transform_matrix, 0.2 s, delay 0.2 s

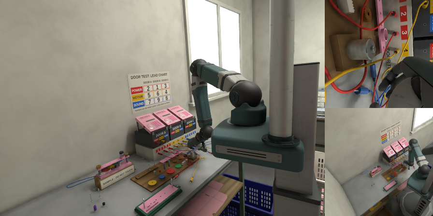R 414 -267 27, 5 -62 -79, 100 8 1, 14, tips 17 26 106, 17 66 107, 7 43 74. Camera -76 733 527, 58 -79 -18, -81 -57 -10
matrix: -0.057 0.997 0.052 0.414 0.785 0.077 -0.615 -0.267 -0.617 0.005 -0.787 0.027; gripper: 0.014; thumb: 0.017 0.026 0.106; index: 0.017 0.066 0.107; middle: 0.007 0.043 0.074

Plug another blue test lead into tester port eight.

matrix: -0.057 0.997 0.053 0.416 0.786 0.078 -0.613 -0.267 -0.616 0.007 -0.788 0.018; gripper: 0.013; index: 0.017 0.067 0.107; middle: 0.006 0.043 0.074
